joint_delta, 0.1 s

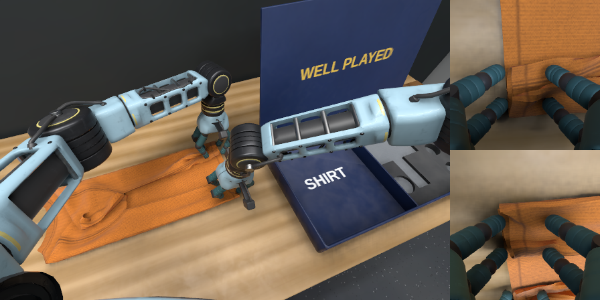R joints 96 15 -117 108 -101 55 160, 390 26 821, 12 17 -98, -44 89 10, 35, tips 19 -25 131, 19 26 131, -19 26 131, -19 -26 131. L joints 69 16 -79 64 77 -95 -17, 510 83 820, -20 2 -98, -43 90 10, 36, tips 19 26 131, 19 -26 131, -19 -25 130, -19 26 131. Torso joints 669. Base. Head 6 54. Camera 125 7 1359, 58 6 -81, 10 -100 0

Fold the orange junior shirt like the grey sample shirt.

R497500499498499497499501t499499501i500500500m500500500r500500500 L499497499493500500497499t500500500i500500500m500498501r500500500 B500500500 E500499
